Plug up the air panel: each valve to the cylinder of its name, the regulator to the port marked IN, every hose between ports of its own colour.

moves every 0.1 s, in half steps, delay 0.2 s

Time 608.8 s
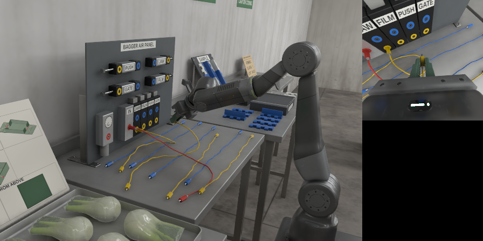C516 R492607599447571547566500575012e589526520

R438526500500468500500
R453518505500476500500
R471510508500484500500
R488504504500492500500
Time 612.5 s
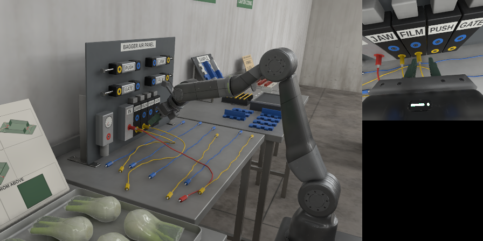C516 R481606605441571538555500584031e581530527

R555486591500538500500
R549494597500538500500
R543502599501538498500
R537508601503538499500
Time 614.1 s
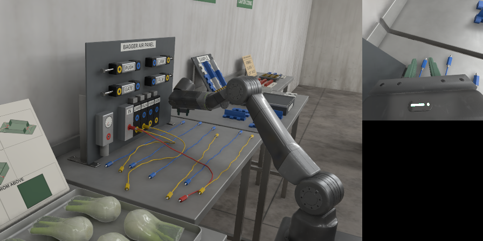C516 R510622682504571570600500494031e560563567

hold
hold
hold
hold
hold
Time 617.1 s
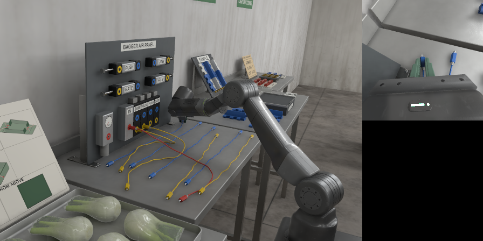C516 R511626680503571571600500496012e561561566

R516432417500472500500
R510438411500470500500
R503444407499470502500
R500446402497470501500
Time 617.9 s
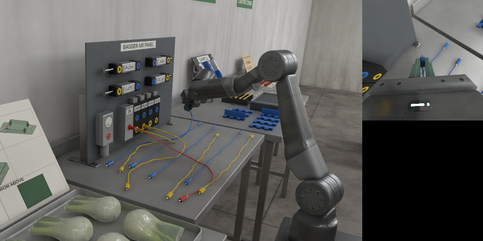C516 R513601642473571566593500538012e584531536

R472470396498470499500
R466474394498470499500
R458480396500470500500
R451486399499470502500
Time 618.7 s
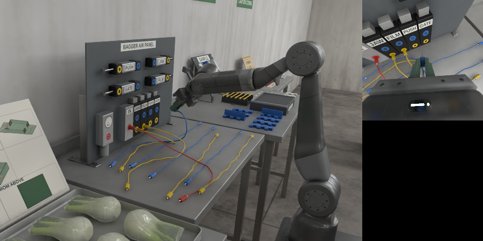C516 R494593599447570547566500575012e595524518

R416524445498470499500
R420528465499474502500
R439524487499480502500
R460516503500486500500
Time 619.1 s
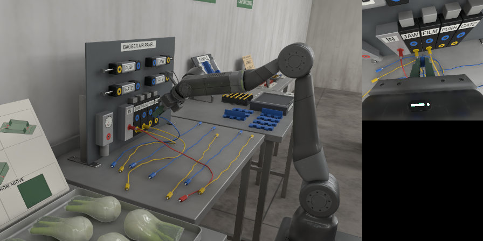C516 R474599586438571533547500588012e586527519

R482506505
R496500502
hold
hold
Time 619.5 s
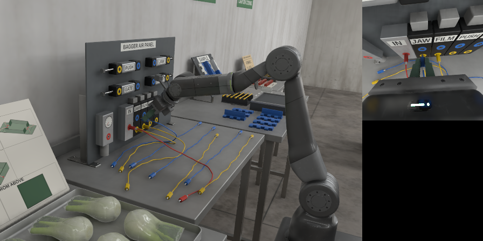C516 R471601587437571531543500590012e581529521

hold
hold
hold
R504500501
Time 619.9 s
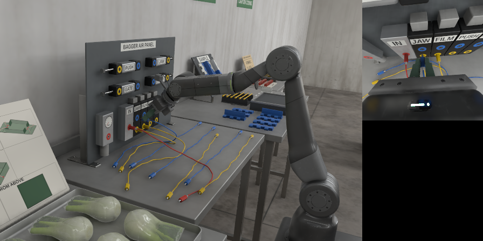C516 R471601587437571531544500590012e581529521

hold
hold
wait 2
R492498505501498503500
R486496507
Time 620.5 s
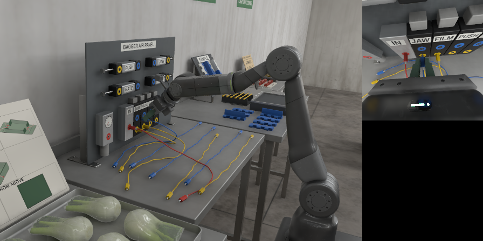C516 R471601588437571531544500590012e581529521

R483498508
R486496507
R487498506
R487498506502500501500
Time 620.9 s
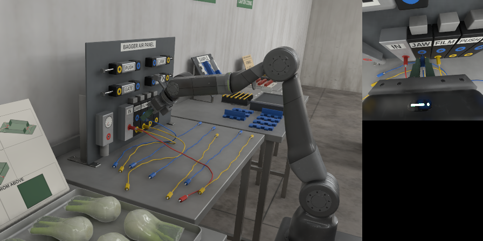C516 R468601589436570530543500590012e578530523

R482500510502500504500
R478500512
R471500515503500507500
R469502515505500508500
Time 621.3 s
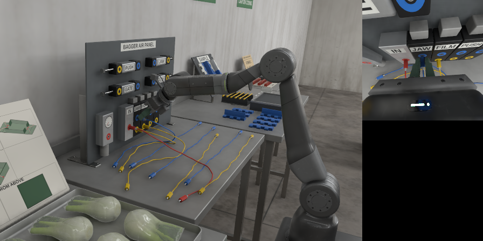C516 R466601590436570530543500590012e576531524

R472502513
R475502512
R483500508503500507500
R492500505502500504500
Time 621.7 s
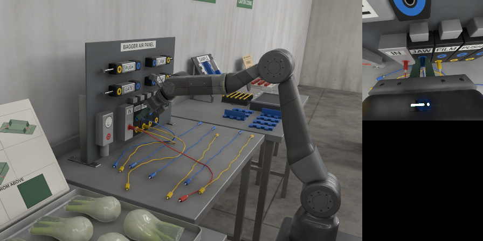C516 R465601590436570530543500590012e575532524

R499498502502500501500
R503498499500500500500
R504498498
hold
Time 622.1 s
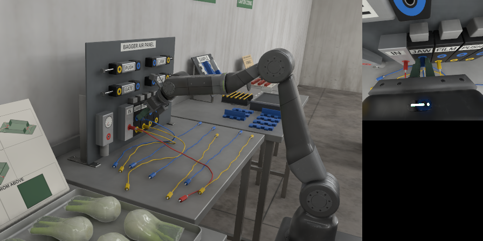C516 R465601590436571530543500591012e576531524

hold
R503498499500500500512
hold
hold
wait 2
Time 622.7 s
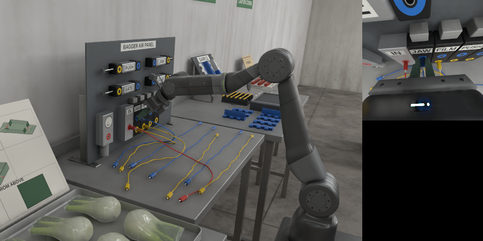C516 R465601590436570530542500591016e576531523

hold
R510490495500504500500
R525476490500510500500
R548464493500520500500
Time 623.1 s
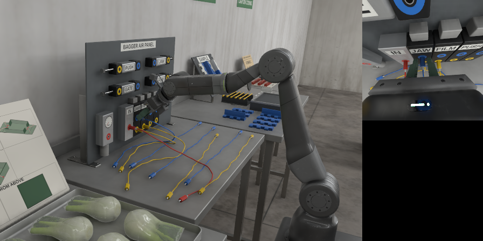C516 R466599590437571532545500590024e577531523

R567462503500528500500
R580468516500532500500
R586478532500536500500
R587490542500536500500
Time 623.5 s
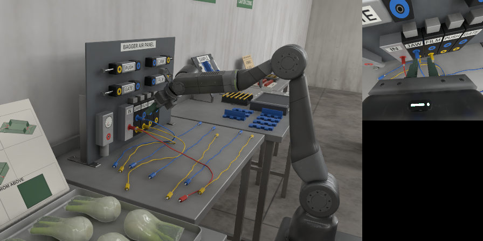C516 R479593591443570542560500580024e587526518

R585498546500536500500
R584504547500536500500
R584510547500536500500
R583514549500536500500
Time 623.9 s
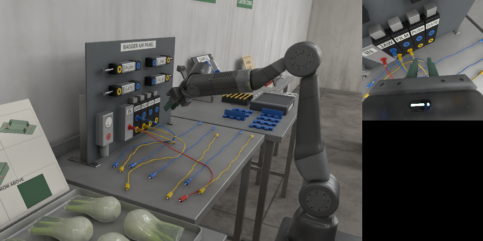C516 R497592601456571556579501561024e595524517

R583518549500536500500
R582522551501536498500
R580526550501536498500
R578530549500536500500
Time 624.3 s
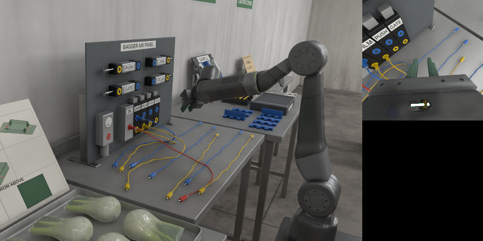C516 R515596611473571565593500538024e597524518

R576532547500536500500
R575534549500536500500
R573538550500536500500
R568542549501536498500
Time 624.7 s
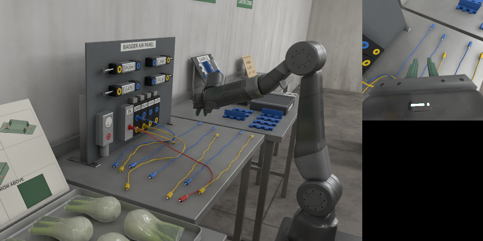C516 R532603622491571570599501512024e596525523

R564548549501536498500
R556554546500534500500
R543556540500532500500
R528550530500526500500
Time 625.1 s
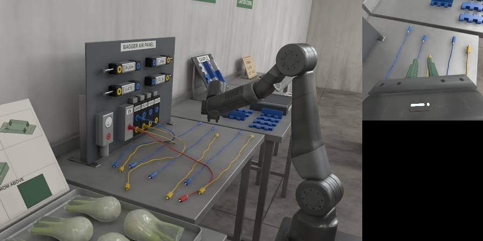C516 R547615634512571569598500482024e591528532

R514540519500520500500
R505524508500512500500
R502510501
hold
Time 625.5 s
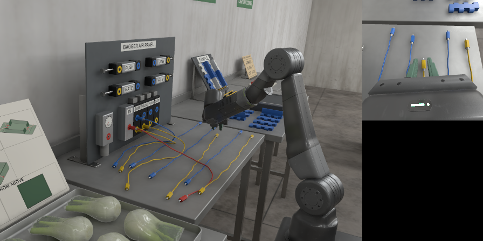C516 R550623638521571567595500470024e585532539

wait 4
R499498497
hold
hold
hold
R502512497500504500500
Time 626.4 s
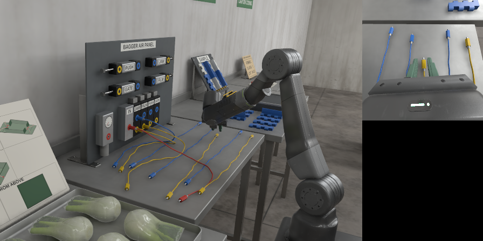C516 R550623638521571567595500470024e585532539

R503526495500506500500
R502532497
R501526498
R501514498
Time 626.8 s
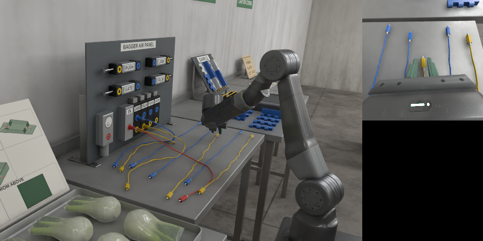C516 R550628638523571566594500467024e583534541

hold
hold
R501498498500500500476
hold
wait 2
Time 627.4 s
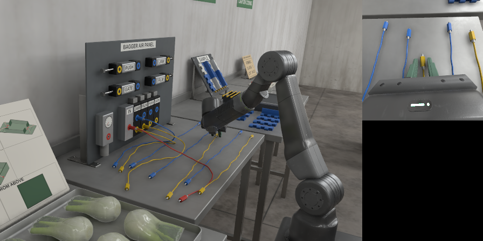C516 R550630638523571566594500467024e582534542

hold
hold
R501494498
R499478497502492501500
R496460495502482501500
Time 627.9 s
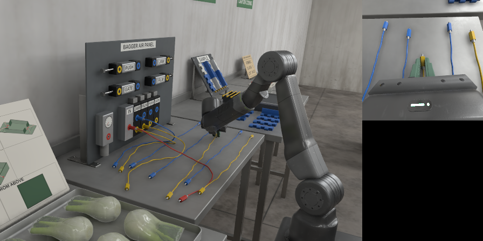C516 R550630638523571566594500467012e582534542

R486450488500474500500
R470446483500468500500
R459448475500466500500
R453454469500466500500
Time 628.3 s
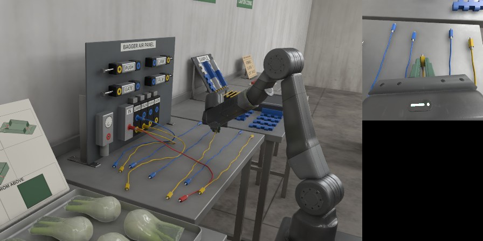C516 R547622636513571569598500482012e588530536

R447462468500464500500
R445468467500464500500
R442474465502464501500
R440478463502464501500
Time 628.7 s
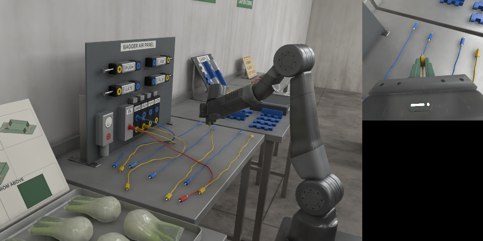C516 R536613630494571570600500508012e592527529

R439482462500462500500
R438486464499462502500
R438490467499464502500
R438496467500464500500
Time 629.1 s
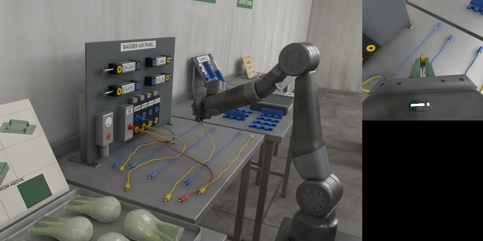C516 R521608622472570565592500539012e594526525

R435498467500464500500
R434500469500464500500
R434504473500464500500
R433508475500464500500
